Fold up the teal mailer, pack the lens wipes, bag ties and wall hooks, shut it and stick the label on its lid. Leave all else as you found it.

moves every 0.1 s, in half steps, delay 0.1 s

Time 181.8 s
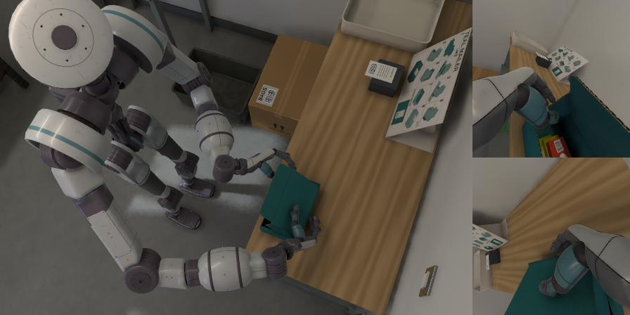C569 R516914344510524597566571476080t521507653i530608654m506608654e377874292 L501911388579544457450505414024t522464653i529420655m506419655e408904497

L464476536530538497500e533456610
L482458526545536497500e550452585
L493448515556534496500e561452559
Rt498501500 L499442508560530493500e569452543
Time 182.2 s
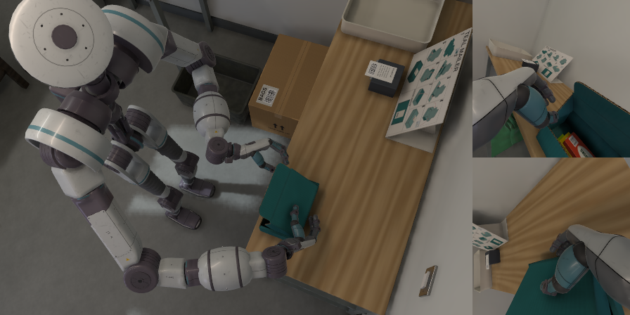C569 R516914345510524597566571475079t518509653i530608654m506608654e377874292 L494905394567556450429526434024t522464653i529420655m506419655e417894516

Rt500500501 L499444508562530494500e570452535
L500444510562530494500e570450531
Rt500501500 L498442511561530495500e571448525
Rt501500499 L497442510561530495500e571446519
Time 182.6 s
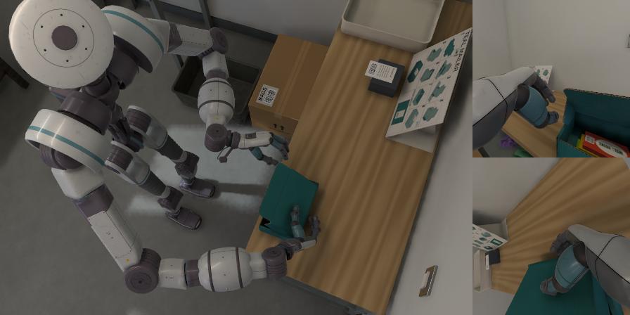C569 R516914344510524597566571475078t519509654i530608654m506608654e377874291 L493893397560573467420553471024t522464653i529420655m506419655e433884522

L498442507562530494500e572444514
Rt501499500 L496444501561528492500e567450503
L491454487552524489500e553468484
L481466467534518485500e536494464
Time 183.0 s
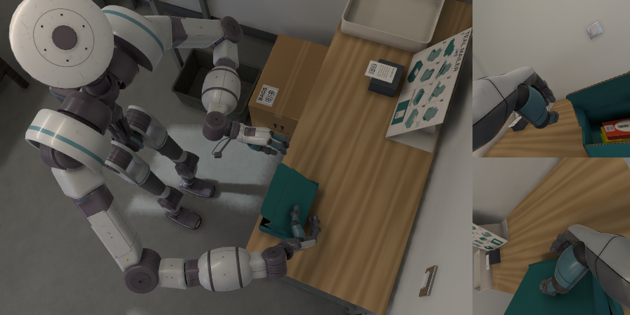C569 R516914345510524597566571475079t521509653i530608654m506608654e377874292 L492881398560579489422561515024t522464653i529420655m506419655e447874522

Rt500499500 L471480440511508477500e512528439
L463492416496502471500e493552416
Rt499499500 L459498401490500470500e486558403
L459500396489500471500e485552399
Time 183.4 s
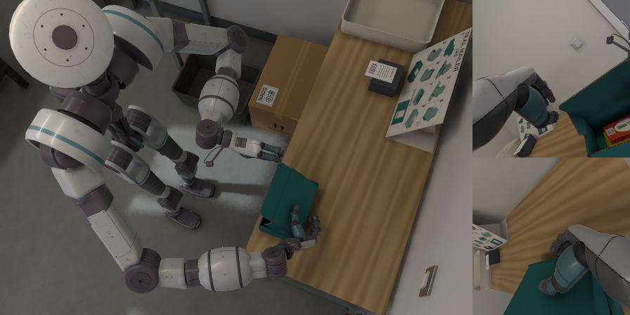C569 R516914345510524597566571475079t522508653i530608654m506608654e377874292 L486877384573568492435572524024t522464653i529420655m506419655e447883505

L463502396491502477500e486544396
L472502409493502488500e490532408
L486502448496500495500
L497500485
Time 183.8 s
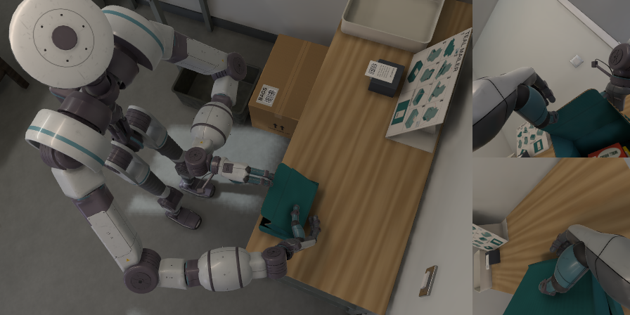C569 R516914344510524597566571475080t522508653i530608654m506608654e377874291 L480877363582557489446582520024t522464653i529420655m506419655e445890486

hold
hold
Rt498500499
hold
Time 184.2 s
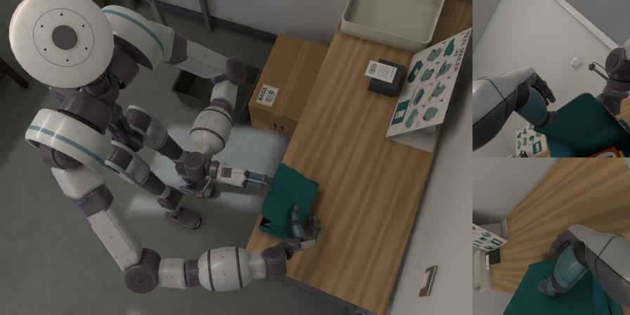C569 R516914345510524597566571475080t522507653i530608654m506608654e377874291 L480877363582557489446582520024t522464653i529420655m506419655e445890487

L500504497500502500500t500498501i500504500m500503500
Rt498500500 L505510494t500496501i500506500m500505500
L508516491500502500500t500496500i500507500m500505500
L511518487t499494500i500507500m500506500
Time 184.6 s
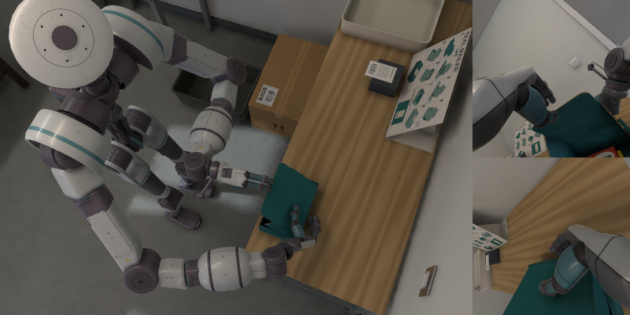C569 R516914345510524597566571475080t522507653i530608654m506608654e377874291 L480878362582557488446582520018t522462654i529424655m506423655e445890487

L511518487500504500500t499494500i500507500m500506500
L509518488i500507500m500506500
L508516491500502500500t500494500i500507500m500506500
Rt498501500 Lt500494499i500505499m500506499
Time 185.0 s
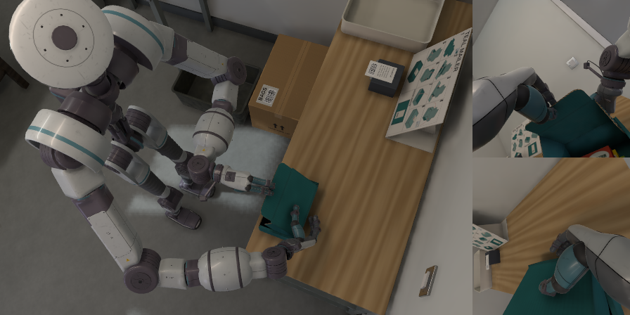C569 R516914345510524597566571475080t522507653i530608654m506608654e377874291 L482882359581556486447582521005t521456654i529432656m506430655e445890486

Lt500494500i500502499m500505500
Lt501496498i500506498m500501499
Lt502487495i500512496m500503498
R496500498 L498504501498500494500t503478491i499518493m500506496
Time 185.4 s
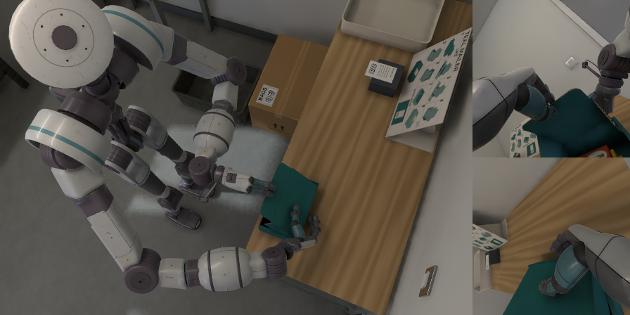C569 R516914345510524597566571475080t521507653i530608654m506608654e377874291 L483883359581556486447582521000t521454654i530434655m506432655e445890486

R491500492501502504500 L495512504491500477500t503474490i499519492m500508496e500498510
R488500487504504509500 L491520504486502463500t503475490e497500512
R489498488504504509500 L491528504483502460500e493504508
R492498493502504506500 L491534504483500460500e492506499
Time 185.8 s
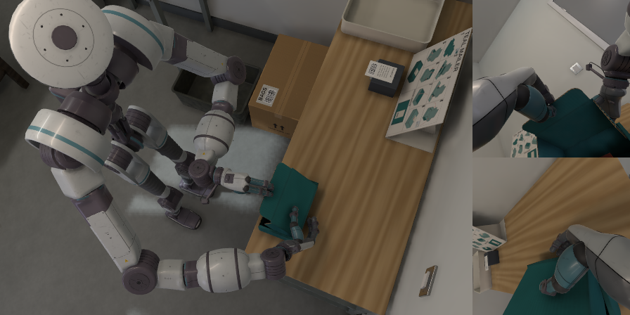C569 R514914343511523597562574475079t521508653i530608654m506608654e375873290 L481884360590539482463592515000t521452653i529435655m505433654e444890488

R496498495502502503500 L492540503485500459500e493506488
R497500500502500503500t501500500 L497548502485500459500e493508480
L502554499483500460500e495510469
R497504502m498495500 L509558496486500463500
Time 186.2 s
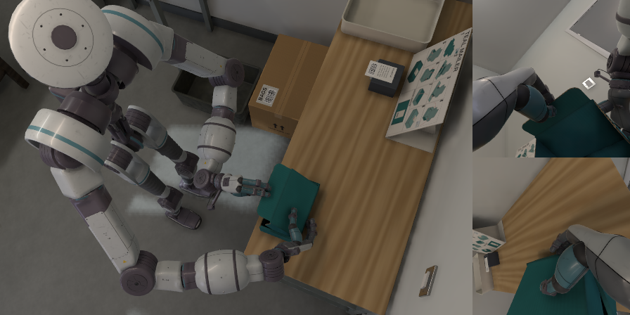C569 R514913342512522597560576475082t520508653i530608654m508613654e375873289 L479891361597508479492600503000t521451652i529434655m505432655e442892484

Rm497493500 L521558492489500468500
Rm497491500 L526548491492500479500
Rm497491500 L520526493496500491500
Rm497491500 Lm501505498
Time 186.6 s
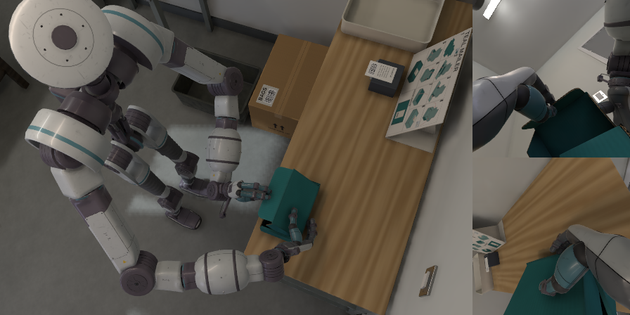C569 R514913341512522597561576475082t522507653i530608654m507612654e375873289 L481900360597486479513599494000t521452653i529434656m505434654e441894477

Rm497490500
Rm497490500
Rt498499500i500502500m497491500 L508506497t501485495i500512496m500503499
Rt498498500 L508510497502498503500t500497499i500502499m500501499
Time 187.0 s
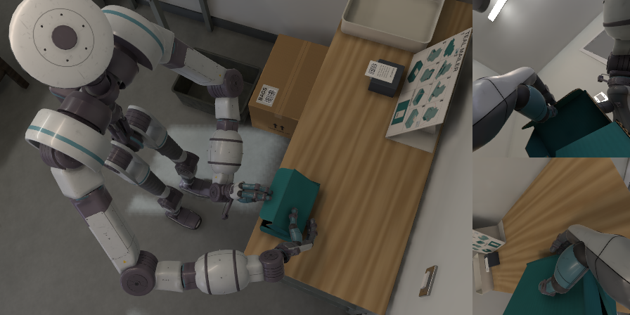C569 R514913341512522597561575475082t523507653i530608654m507612655e375873289 L481900360597485479514599494000t521452653i529434656m506434654e441894477

Rm497491499 L509516496504498505500t500501500i500499500m499500500
Rt498499500m497491499 L509518496m500499500
Rt498499500m497491499 L509516496504500505500t500499500m500499500
L508514497t500499499i500501499
